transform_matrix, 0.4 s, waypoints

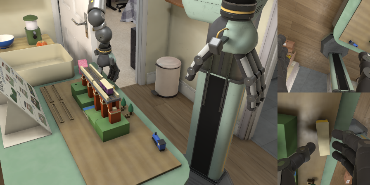R 250 -432 74, -4 1 -100, -99 11 5, 30, tips 0 -24 145, 23 23 147, 0 23 147, -23 23 146. L 562 253 444, 0 0 -100, 0 -100 0, 126, tips 0 76 145, 23 -74 147, 0 -74 147, -23 -74 147. Base. Camera 1055 432 729, -66 -54 -53, -65 76 2
right matrix: -0.111 -0.993 -0.045 0.250 -0.994 0.111 0.006 -0.432 -0.001 0.045 -0.999 0.074; gripper: 0.030; thumb: 0.000 -0.024 0.145; index: 0.023 0.023 0.147; middle: 0.000 0.023 0.147; ring: -0.023 0.023 0.146
left matrix: 1.000 0.000 -0.002 0.562 0.000 -1.000 0.002 0.253 -0.002 -0.002 -1.000 0.444; gripper: 0.126; thumb: 0.000 0.076 0.145; index: 0.023 -0.074 0.147; middle: 0.000 -0.074 0.147; ring: -0.023 -0.074 0.147
base: 0.000 0.000 0.000

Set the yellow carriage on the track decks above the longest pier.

right matrix: -0.111 -0.993 -0.045 0.250 -0.994 0.111 0.007 -0.433 -0.001 0.046 -0.999 0.048; index: 0.023 0.022 0.147; middle: 0.000 0.022 0.147; ring: -0.023 0.022 0.146
left matrix: 1.000 0.000 -0.002 0.562 0.000 -1.000 0.001 0.253 -0.002 -0.001 -1.000 0.444
